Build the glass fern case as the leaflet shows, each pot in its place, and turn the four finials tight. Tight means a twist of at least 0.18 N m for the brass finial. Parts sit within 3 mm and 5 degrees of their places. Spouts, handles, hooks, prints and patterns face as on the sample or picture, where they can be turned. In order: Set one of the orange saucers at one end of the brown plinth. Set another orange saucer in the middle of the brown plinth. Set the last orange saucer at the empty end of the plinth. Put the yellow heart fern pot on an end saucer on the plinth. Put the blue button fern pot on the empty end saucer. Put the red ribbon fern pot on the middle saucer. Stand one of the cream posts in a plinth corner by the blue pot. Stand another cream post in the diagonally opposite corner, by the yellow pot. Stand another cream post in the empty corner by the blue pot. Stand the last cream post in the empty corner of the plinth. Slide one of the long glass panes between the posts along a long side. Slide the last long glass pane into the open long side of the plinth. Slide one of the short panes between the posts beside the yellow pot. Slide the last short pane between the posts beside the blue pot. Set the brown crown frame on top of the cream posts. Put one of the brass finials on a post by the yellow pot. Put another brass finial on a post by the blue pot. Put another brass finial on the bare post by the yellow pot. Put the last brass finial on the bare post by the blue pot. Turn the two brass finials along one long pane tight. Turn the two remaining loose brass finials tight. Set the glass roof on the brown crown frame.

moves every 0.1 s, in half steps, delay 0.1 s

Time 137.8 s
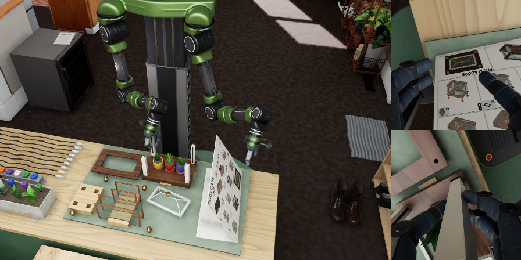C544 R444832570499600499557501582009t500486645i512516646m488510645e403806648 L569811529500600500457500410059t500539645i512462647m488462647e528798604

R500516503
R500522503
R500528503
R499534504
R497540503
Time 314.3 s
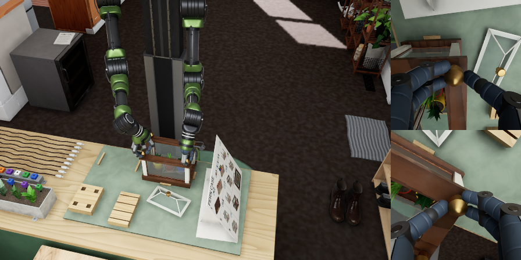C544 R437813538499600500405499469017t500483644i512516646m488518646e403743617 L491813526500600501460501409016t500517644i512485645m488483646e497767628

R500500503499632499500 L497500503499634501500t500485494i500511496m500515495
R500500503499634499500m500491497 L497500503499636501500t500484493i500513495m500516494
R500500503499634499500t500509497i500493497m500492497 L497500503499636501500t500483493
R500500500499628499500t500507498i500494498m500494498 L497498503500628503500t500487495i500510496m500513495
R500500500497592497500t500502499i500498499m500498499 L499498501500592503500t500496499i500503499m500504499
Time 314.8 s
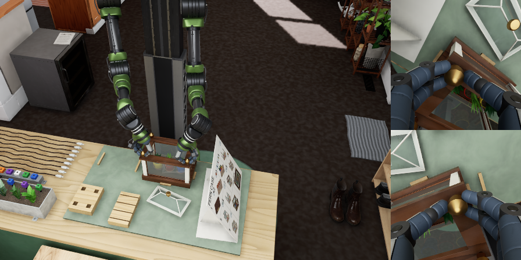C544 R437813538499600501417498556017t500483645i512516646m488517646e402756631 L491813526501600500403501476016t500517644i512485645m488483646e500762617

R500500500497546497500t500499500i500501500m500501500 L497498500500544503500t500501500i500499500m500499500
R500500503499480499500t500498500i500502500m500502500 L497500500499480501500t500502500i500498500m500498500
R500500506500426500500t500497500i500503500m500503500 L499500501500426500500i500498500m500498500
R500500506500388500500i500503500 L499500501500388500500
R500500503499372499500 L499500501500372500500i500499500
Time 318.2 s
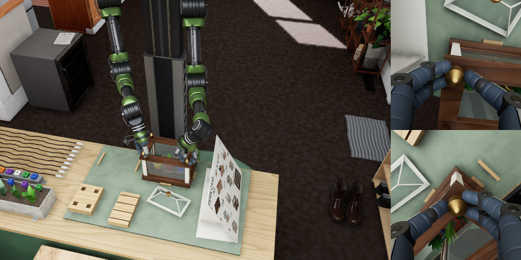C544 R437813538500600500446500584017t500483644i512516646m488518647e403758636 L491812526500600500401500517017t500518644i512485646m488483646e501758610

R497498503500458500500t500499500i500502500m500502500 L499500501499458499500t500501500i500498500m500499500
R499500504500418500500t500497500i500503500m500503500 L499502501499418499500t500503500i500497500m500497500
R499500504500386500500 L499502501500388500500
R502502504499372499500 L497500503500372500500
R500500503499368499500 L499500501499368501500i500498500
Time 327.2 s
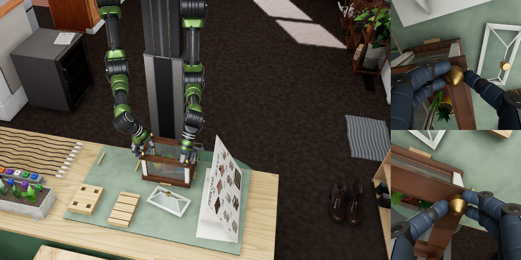C544 R437813538499600501400499494017t500483644i512516645m488518646e402747621 L491813526500600501438501422016t500517644i512485645m488482646e498766626

R499498501499634499500t500511496 L497498503499636501500
R500498503499634499500t500513495i500490497m500488496 L497498503499636501500i500509497
R499500501497634500500 L497498503499636501500
R500500500496612499500t500507498i500495498m500494498 L497498503500614503500t500494498i500504499m500506498
R501498501496572499500t500499500i500501500m500501500 L497498503500572503500t500500499i500499500m500499500
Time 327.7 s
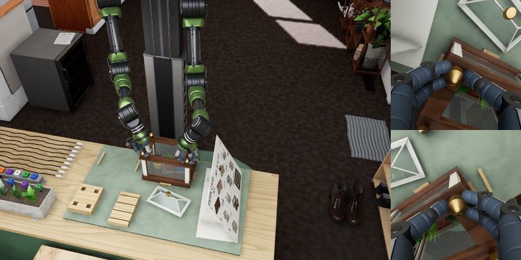C544 R437813538499600501434498575017t500483644i512516646m488518646e402757634 L491813526501600500400501502016t500517644i512485646m488482646e501760612

R501498501499512499500t500498500i500502500m500502500 L499498501500512503500t500501500i500498500m500498500
R502500504500450500500t500497500i500503500m500503500 L497500500500450500500t500502500i500497500m500497500
R499500504500404500500 L499500501500404500500
R499500504500380497500 L499500501500378500500t500501500
R500500503500368497500t500499500i500502500m500501500 L499500501499368501500
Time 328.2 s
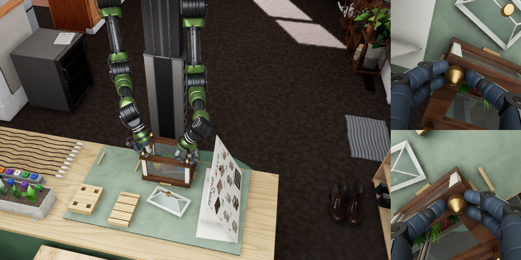C544 R437813538498600501416498554024t500479645i512519646m488521647e402756632 L491813526500600501404501474022t500520644i512482646m488479646e500762617

R500500503500366497500 L499500501499366501500
R501498501500364497500 L499500501497364500500i500499500
R500498503500364497500t500499500i500501500 L499500501497364500500i500498500
R502498504501386496500t500503501i500496501m500495500 L497498500497388500500t500498501i500502501m500505500
R500498506501428496500 L497498500496428502500
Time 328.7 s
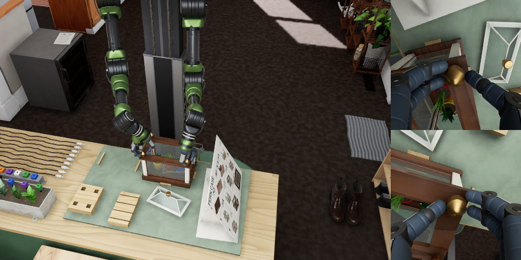C544 R437813538499600500406499466025t500479645i512521646m488521647e403742616 L492813526500600501463501407023t500520644i512481646m488479646e497767628

Rt500504500i500495500 L497498500497466500500t500497501
Rt500503499i500497499m500497499 Lt500497499i500502499m500503499
R499500501500520500500t500509496i500494497m500493497 L497500503500520500500t500491496i500507497m500508497
R499500499499562501500t500512495i500492496m500491496 L497502503500562500500t500488495i500509496m500511496
R499500499499600501500t500508497i500495498m500493498 L497500503500600500500t500491496i500507497m500509497
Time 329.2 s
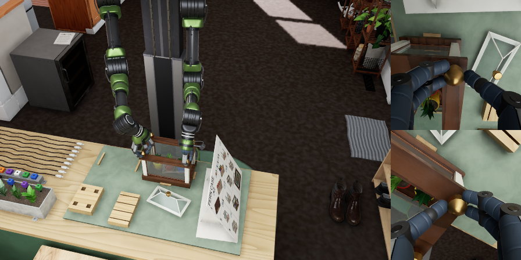C544 R437813538500600500409500458018t500482645i512516646m488518646e404739613 L491813525500600500471500404018t500517645i512484646m488482646e496768629

R499500501500622500500t500509497i500494498m500491497 L497500503500622500500t500490497i500508498m500510497
R500498503499630499500i500493498 L497498503499632501500
R500498503499634499500t500510497m500490497 L497498503499636501500t500489496i500509497
R499498501499636499500t500511496i500492498m500489497 L497500503499638501500t500488495m500511496
R499498501499636499500t500510497i500493498m500490497 L497500503499638501500t500487495i500510496m500512496
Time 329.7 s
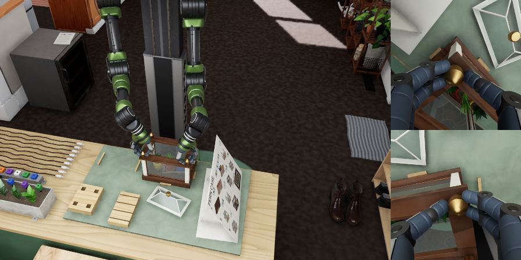C544 R437813538499600501408498540017t500483645i512516646m488518646e402753627 L491813526501600501409501458017t500517644i512485646m488482646e499764621

R500498500497612497500t500505499i500496499m500495499 L499498501500614503500t500494498i500505498m500506498
R501498501497572497500t500500499i500500499m500500499 L499498501500572503500t500501500i500500501m500500501
R501500501499512499500t500499500i500502500m500502500 L499498501500512503500t500502500i500498500m500498500
R502500504500450500500t500497500i500503500m500503500 L499500501500450500500t500502500i500497500m500497500
R500500506500404500500i500503500m500502500 L499500501500402500500t500502500i500497500
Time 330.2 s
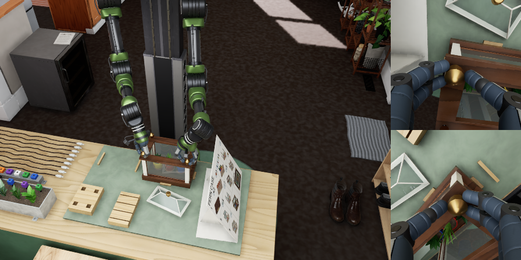C544 R437812537500600501441499581020t500481645i512517646m488520647e403758635 L491813526500600500401500511020t500520645i512483647m488481647e501759610

R500500506499378499500t500498500 L499500501500378500500m500498500
R500500503499368499500i500502500 L497500500499368501500i500499500
R500500503500366497500t500499500i500502500 L497500500499366501500
R500498500500364497500t500499500m500501500 L499500501497364500500i500498500
R499498501500364497500t500499500 L499500501497364500500t500501501
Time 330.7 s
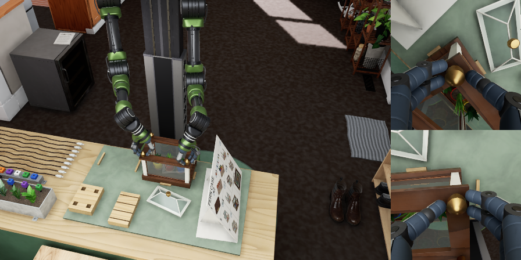C544 R437813538498600500400498501026t500478645i512521646m488521647e402749623 L492813526500600501433501426024t500521645i512481647m488478647e498766624

R500498503501386496500t500504500i500496500m500495500 L497498500497388500500t500497501i500503500m500506500
R500498506501428496500 L497498500496428502500
Ri500496500 L497498500497466500500t500499500i500501500m500501500
Rt500503499i500498499m500497499 Lt500495498i500504499m500504498
R499500501500520500500t500508497i500495498m500493497 L497500503500520500500t500493497i500505498m500506497
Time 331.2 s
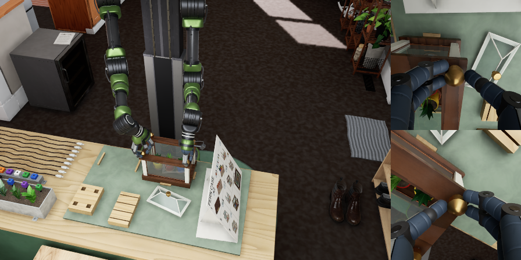C544 R437812538500600500412500453020t500481645i512518646m488519647e404739613 L492813525500600500476500403021t500520646i512482647m488481647e496768629

R499500501499562501500t500511495i500492497m500490496 L497500503500562500500t500495498i500503499m500505498
R500500500499600501500 L497500503500600500500t500494498i500504499m500507498
R499500501500622500500t500511496i500492498m500490497 L497500503500622500500t500492497i500506498m500509497
R499498501499630499500 L497498503499632501500t500490497i500507498m500510497
R499498501499634499500t500511496m500489496 L497498503499636501500
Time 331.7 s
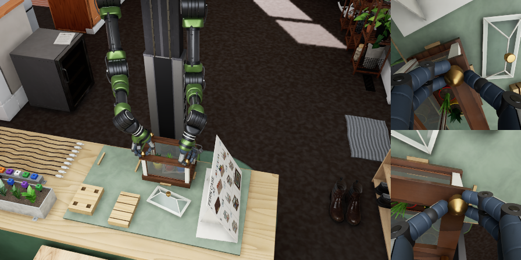C544 R437813538499600500400499503017t500483644i512516646m488517646e402748621 L491813526501600501431501428017t500517644i512485646m488482646e498766626

R499498501499636499500t500513495i500491497m500488496 L497498503499636501500t500489496i500507498m500510497
R499500501499636499500t500512496i500492497m500489496 L497498503499636501500t500490496
R501498501497612497500t500513496i500491497m500488496 L497498503500614503500t500489496m500511497
R503498500497572497500t500510497i500493498m500491497 L497498503500574503500t500488496i500508497m500512496
R501498501
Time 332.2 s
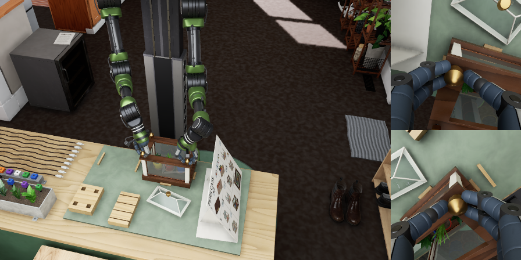C544 R437813538499600501439499579017t500483644i512516646m488517646e402757634 L491813526500600500400500508016t500517644i512485646m488482647e501760612

Rt500509497i500494498 Lt500493497i500505498m500508497
Rt500508497m500492497 Lt500494498i500504499
Ri500495498
Rt500506498i500496499m500494498 Lt500495498i500503499m500505498
Rt500502499i500499499m500498499 L499500501t500498500i500501500m500502500
R500500503500492500500t500499500i500501500m500501500 L499500501500492500500t500501500i500499500m500499500
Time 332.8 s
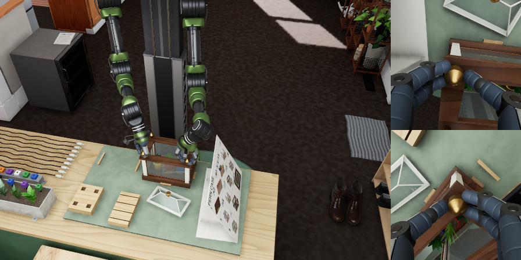C544 R437812537500600501447499585018t500482645i512516646m488518647e403758636 L491813526500600500402500518017t500518645i512485646m488482647e501758610

R499500504500458500500t500498500i500502500m500502500 L499500501500458500500t500502500i500498500m500498500
R499502504500418500500t500497500i500503500m500503500 L499502501500418500500t500503500i500497500m500497500
R499502504500388500500 L499502501500386500500i500497500
R500502503499372499500 L499500501500372500500
R500498503500366497500t500499500i500502500m500501500 L499500501499366501500i500498500
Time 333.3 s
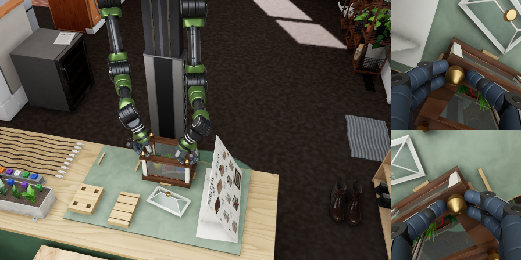C544 R437813538498600501416498554024t500479645i512520646m488521647e402756632 L491813526500600501404500474024t500521645i512482646m488479647e501761615

R500498503498364496500 L499500501497366500500i500497500
R499498501500364497500t500499501 L499500501497364500500t500501500
R500498503500372497500t500503501i500497501m500495500 L497498500497372500500t500497500i500504500m500505499
R500498503500408497500 L497498500497408500500t500497499i500503500m500504499
Rt500505500i500496500m500495500 L497500500497448500500t500488496i500509497m500510497
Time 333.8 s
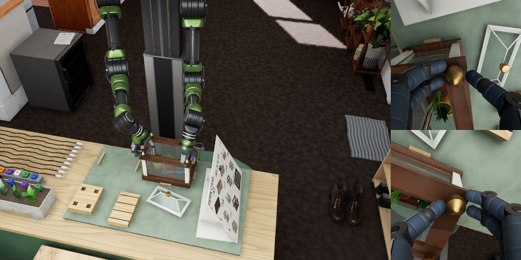C544 R437813538499600499406499466024t500479646i512520647m488520647e403744618 L492813526500600501462501407023t500520645i512481646m488480647e497767627

R499500504501480499500t500504498i500497499m500497499 L497500500497480500500t500499500i500501500m500501500
R499500504501502499500t500510496i500494497m500493497 L497500503500502500500t500493498i500506499m500508498
R499500501500540500500t500511495i500493497m500491496 L497500503500540500500t500487495i500510497m500513496
R500500500500582500500t500508497i500496498m500493497 L499500504500582500500t500486494
R500500500500612500500t500509497i500495498m500491497 L497500503500612500500t500487495m500513496
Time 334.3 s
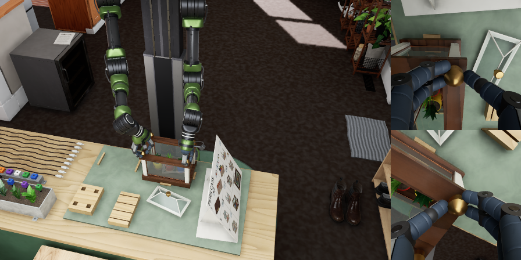C544 R437813538499600500405499469017t500483645i512516646m488518646e403743616 L491813525500600501459501409016t500517644i512485646m488482646e497767628

R499498501500628500500i500494498 L497500503499628501500t500489496m500512496
R499498501499634499500t500510497i500493498m500490497 L496500502499634501500i500508497
R499498501499636499500t500511496m500489496 L497498503499636501500t500488496i500509497m500513496
R499500501499636499500t500510497m500490497 L497498503499638501500t500486495i500510496m500514495
R500498500499628499500t500508497i500495498m500492497 L497498503500630503500t500489496i500508497m500511496
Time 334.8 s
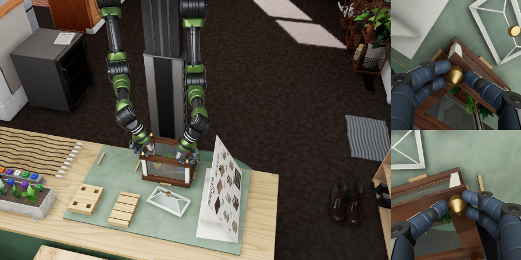C544 R437813538499600501418498557017t500483645i512516646m488518646e402756631 L491813526501600500403501476016t500517644i512485646m488482646e500762616

R501498501496592499500t500503499i500498499m500497499 L497498503500594503500t500496499i500503499m500504499
R501498501496546499500t500499500i500501500m500501500 L497498503500546503500t500501500i500499500m500499500
R502500504499480499500t500498500i500502500m500502500 L499500501500480500500t500502500i500497500m500498500
R500500506500426500500t500497500i500503500m500503500 L499500501500424500500t500502500i500497500m500497500
R499500504500388500500 L499500501500388500500
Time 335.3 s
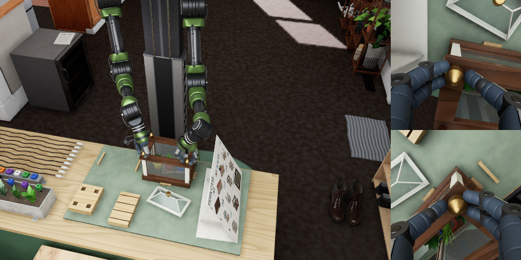C544 R437813538499600501433499574022t500480645i512518646m488520647e402757634 L491813526500600500400500500021t500520644i512483646m488480647e501760612

R499500504499372499500m500501500 L499500501500372500500
R500498503500366497500t500499500 L499500501499366501500
R501500501500364497500i500501500 L500500500497364500500
R500500503500362497500t500499500 L500500500497364500500
R500498503500370497500t500503501i500497501m500496500 L497498500497372500500t500498501i500502501m500505500
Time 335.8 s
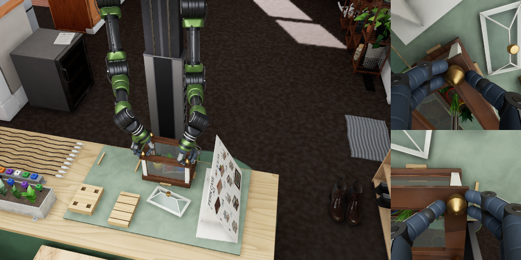C544 R437813538498600500400498502025t500478645i512520646m488521647e402751625 L492813526500600501433501426023t500520645i512482646m488478647e499765623

R502498504501406496500m500495500 L497498500496408502500t500497501
Rt500504500i500496500 L496498502496448502500t500501501i500499501m500501500
R499498504501480499500t500505498i500497499m500496499 Lt500493497i500506498m500507498
R497500503500502500500t500510495i500493497m500492497 L497500503500502500500t500490496i500508497m500509497
R499500501500540500500t500509496 L497502503501540499500t500493498i500505498m500506498
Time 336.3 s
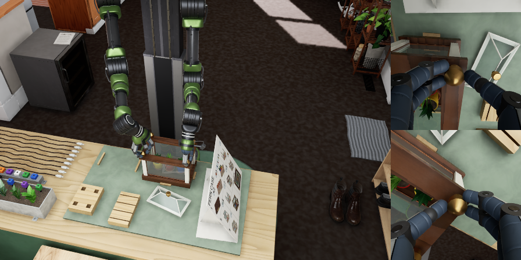C544 R437813538500600500412500453019t500482645i512517646m488518647e404739613 L491813525499600500476499403018t500518645i512484646m488481647e496768629

R499500501499582501500t500509497i500493498m500491497 L497500503501582499500t500494497i500504498m500507497
R499498501499612501500t500509497i500493498 L497500503500614500500t500493497i500505498m500508497
R499498501500628500500t500510497m500491497 L497500503499628501500t500492497
R499498501499634499500 L497500503499634501500t500490497i500506498m500509497
R500498500499636499500 L497498503499636501500t500487495i500509497m500512496
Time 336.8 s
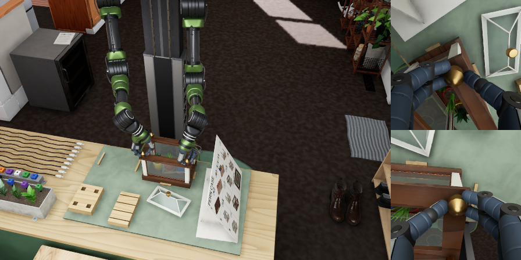C544 R437813538498600501403498522017t500482645i512516646m488517646e402752626 L491813526501600501419501442017t500517644i512485646m488482646e499765622

R499498501497636497500t500509497 L497498503499638501500t500486494i500510496m500513495
R500498500497628497500t500507498i500495498m500493498 L497498503500630503500t500489495i500508497m500511496
R501498501497594497500t500502499i500498499m500498499 L497498503500594503500t500496499i500502499m500504499
R501498501497546497500t500499500i500501500m500501500 L497498503500546503500t500501500i500499500m500499500
R502500504499480499500t500498500i500502500m500502500 L499498501500480500500t500502500i500497500m500498500
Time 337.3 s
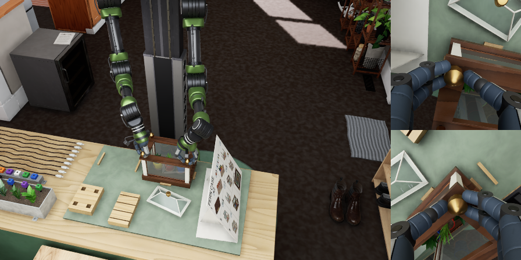C544 R437813537500600501443499582019t500482645i512517646m488518646e403758635 L491813526500600500401500513017t500517644i512485646m488481646e501759611

R500500506500424500500t500497500i500503500m500503500 L499498501500424500500t500502500i500497500m500497500
R499500504500388500500 L499500501500388500500
R499500504500372500500 L499500501500370500500t500501500m500499500
R500500503499366499500t500499500i500502500 L497500500499366501500
R501500501500364497500t500499500 L499500499497364500500
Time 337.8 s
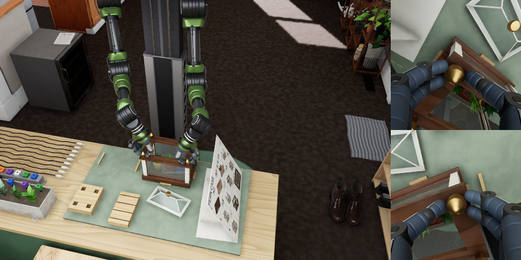C544 R437813538498600501408498539025t500479645i512520646m488521647e402755630 L491813526501600501410501457023t500520644i512481646m488478647e500763618

R501498501500362497500 L499500499497364500500
R500498503501370496500t500503500i500496500m500496500 L497500500497372500500t500499501i500502501m500504500
R500498506501406496500t500504500m500495500 L497498500496408502500t500498501i500503501m500505500
Ri500496500m500495500 L497498500496448502500m500505500
R499498504t500503499i500497499m500497499 L499498501497480500500t500498499i500501499m500503499
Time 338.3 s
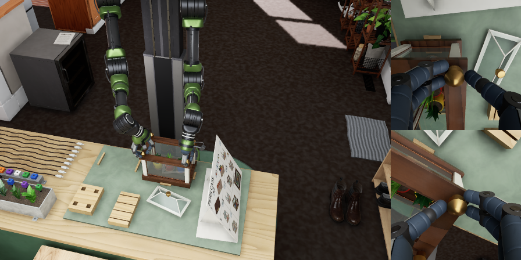C544 R437813538500600500410500457021t500480645i512518646m488519647e404741615 L492813525500600500471500404021t500520645i512483647m488480647e497767628

R500498503500502500500t500512495i500491497m500490496 L497500503500502500500t500493497i500505498m500507497
R499500501500540500500t500520491i500485494m500484493 L497500503500540500500t500491497i500506498m500508497
R500500500499582501500t500518492i500487495m500485494 L497500503500582500500t500493497i500505498
R497500500499614501500t500515494i500489496m500487495 L496500504500612500500t500491497i500506498m500508497
R499498501499628499500t500510497i500493498m500490497 L496498504500628500500t500490496i500507497m500510496
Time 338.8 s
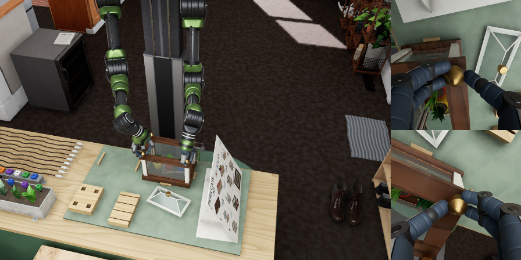C544 R437813538499600500403499477016t500483644i512515646m488517646e403743616 L491813525500600501452501412017t500518644i512485646m488482646e497767628

R500498503499634499500 L497498503499634501500
R499498501499636499500t500511496i500492497m500489496 L499498501499638501500t500489496i500508497m500511496
R499500501499636499500t500513495i500490497m500488496 L499498501499638501500
R500498500497628497500t500514494i500490496m500487495 L497498503499630501500t500487495i500510497m500513496
R501498501497592497500t500512496i500491497m500488496 L497498503500594503500t500485494i500511496m500514495
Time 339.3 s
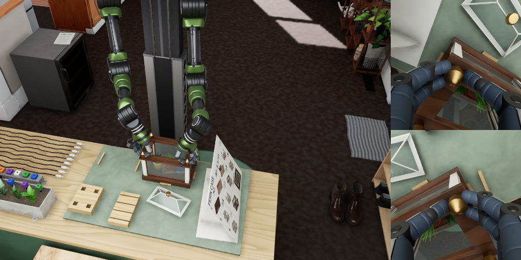C544 R437813538499600501429498571017t500483644i512516646m488517646e402757634 L491813526501600500400501495016t500517644i512486645m488482646e501761613

R501498501497552497500t500513495i500490496m500487495 L497498503500554503500t500483493i500512495m500516494
Rt500509497i500493498m500490497 Lt500485494i500510496m500514495
Ri500494498m500491497 Lt500490497i500506498m500511497
hold
Rt500509497
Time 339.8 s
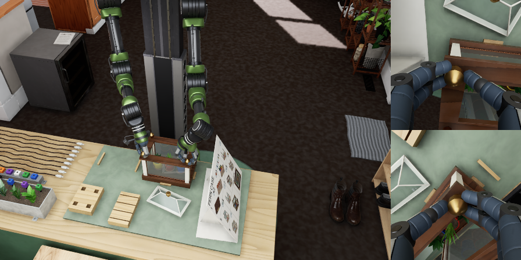C544 R437813537500600500447500585017t500483644i512516646m488517646e403758636 L491813526500600500402500519016t500517644i512486645m488482647e501758609

Rt500504499i500497499m500495499 Lt500495498i500503499m500505498
R499500501t500501500i500499500m500499500 L499500501t500500499i500501500m500500499
R499500501500478500500t500499500i500502500m500501500 L499500501500476500500t500501500i500499500m500498500
R499502504500438500500t500497500i500503500m500503500 L499500501500436500500t500502500i500497500m500497500
R499502504500400500500 L499500501500398500500
R500502506500378500500 L499502501500376500500
R500500503499368499500i500502500 L499500501500368500500
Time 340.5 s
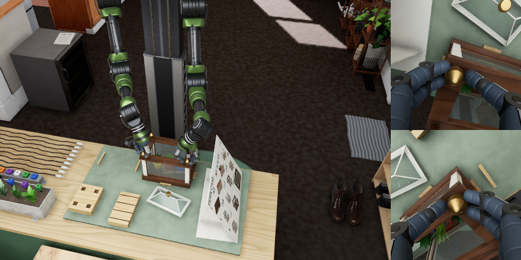C544 R437813538499600501421499562023t500479645i512519646m488521647e402756631 L491813526500600501402500483022t500520644i512483646m488479647e500762616

R500498503500364497500t500499500i500502500m500501500 L497500500497366500500
R500498503500364497500i500502500 L499500501497366500500
R500498503500364497500t500498500i500502500 L499500501497364500500i500499500
R502498504501386496500t500504501i500496501m500495500 L497498500496388502500t500498501i500501501m500505500
R500498503501428496500i500496500 L497498500496428502500
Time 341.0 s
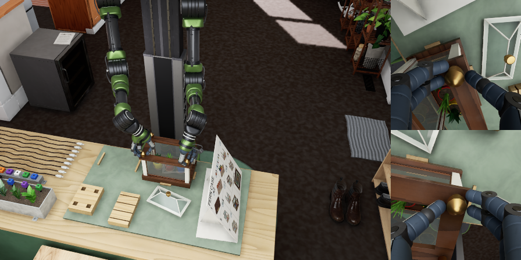C544 R437813538498600499404498474027t500478645i512521646m488521647e403742616 L492813526500600501456501410023t500520644i512482646m488479647e497767628

Rt500504500i500495500 Lt500497501m500505500
Rt500503499i500497499m500496499 Lt500497499i500503499m500504499
R499500501500520500500t500506497i500495498m500494497 L497500503500520500500t500492496i500506497m500507497
R499500501499562501500t500507497m500493497 L497500503501562499500t500491496i500507497m500508497
R499500501499600501500t500508497i500494498m500492497 L497500503501598499500t500491497m500509497
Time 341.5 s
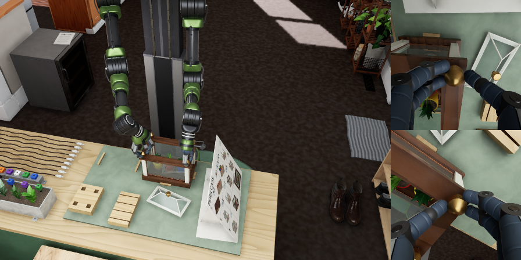C544 R437813538500600500411500455019t500481645i512517646m488518647e404739613 L491813525500600500474500403018t500518645i512484646m488481647e496768629

R499500501500622500500 L497498503500622500500t500491497i500506498m500510497
R500500503499632499500t500509497i500494498m500491497 L497498503499632501500t500490497i500507499
R500500503499634499500 L496498502497636503500i500507498m500511496
R500498503499636499500 L496498502497636503500
R499498501499636499500i500494498 L497500503499636501500t500489496i500507497
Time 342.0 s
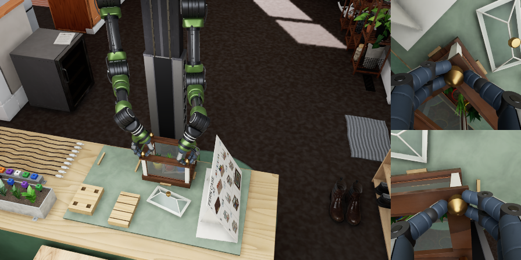C544 R437813538498600501409498540017t500482645i512516646m488517646e402755630 L491813526501600500409501458016t500517644i512486646m488482647e500763618

R500498500497612497500t500505499i500497499m500495499 L499498501500612503500t500494498i500504499m500506498
R501498499497572497500t500499500i500499500m500499500 L499498501501572501500t500500499i500500501m500500501
R501498501499512499500t500498500i500502500m500501500 L499498501501512501500t500502500i500498500m500498500
R502500504500450500500t500497500i500503500m500503500 L499500501500450500500t500502500i500497500m500497500
R500500506500404500500i500503500 L499500501500404500500t500502500i500497499m500497499
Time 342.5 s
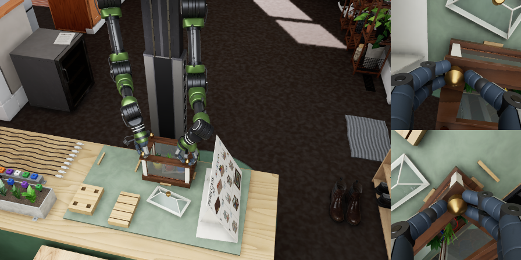C544 R437813537500600501442499581021t500480645i512517646m488519647e403758635 L491813526500600500401500511020t500519645i512485646m488480647e501759611

R499500504499378499500 L497500503500378500500t500502500i500497500
R500500503499368499500t500499500i500502500m500502500 L499500501499368501500m500499500
R500500503500364497500t500499500i500502500 L497500500497366500500i500499500
R500500503500364497500t500499500 L499500501497366500500i500497500
R500498503501364496500t500499500 L499500501497366500500
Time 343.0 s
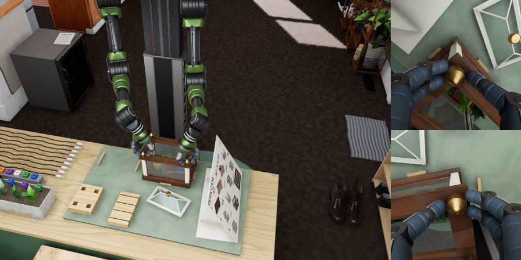C544 R437813538498600500402498520026t500478645i512520646m488521647e402752626 L492813526500600501420501440025t500521645i512482646m488478647e499765622

R500498503501386496500t500504500i500496500m500494500 L497498500496388502500t500497501i500503501m500505500
R500496503501428496500 L497498500496428502500i500503501
Rt500505500i500496500 Lt500497501i500504501m500505500
Rt500504498i500498499m500497498 Lt500499499i500501499m500502499
R500500503500520500500t500510496i500494498m500492497 L497500503500520500500t500494497i500504498m500506498
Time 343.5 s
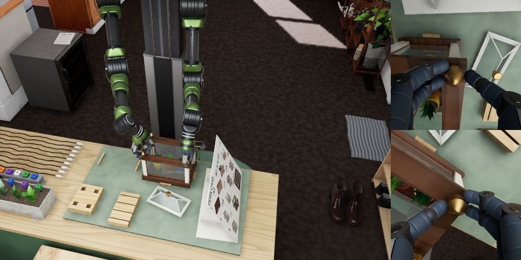C544 R437813538500600500411500454020t500481646i512518646m488518647e404739613 L492813525499600500475500403021t500519646i512483647m488480647e496768629

R499500501499562501500t500513494i500491496m500488495 L497500503501562499500t500496498i500502498m500504498
R499500501499600501500t500509497i500494498m500490497 L497500503501600499500t500496498i500502499m500504498
R499500501500622500500t500509497i500494498m500489496 L497500503500622500500t500494498i500504499m500507498
R500500503499632499500t500510497i500493498 L497498503499632501500t500490497i500507498m500509497
R499500501499634499500 L496498502499634501500t500487495i500509497m500512496
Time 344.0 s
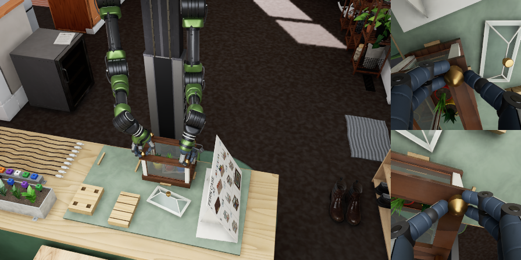C544 R437813538499600501400499504017t500483644i512516645m488518647e402750624 L491813526501600501431501428018t500518644i512484646m488481646e499765623

R499500501499636499500t500512496i500492498m500488496 L496498502499636501500t500486494i500510496m500512495
R499500501499636499500t500513495i500491497m500486495 L497498503499636501500m500513495
R501498501497612497500t500507498i500496499m500493498 L499498501500612503500t500493498i500505498m500507498
R501498501496572499500t500499500i500501500m500501500 L499498501500572503500t500501500i500499500m500500501
R501498501499512499500t500498500i500502500m500502500 L499498501500512503500t500502500i500498500m500498500
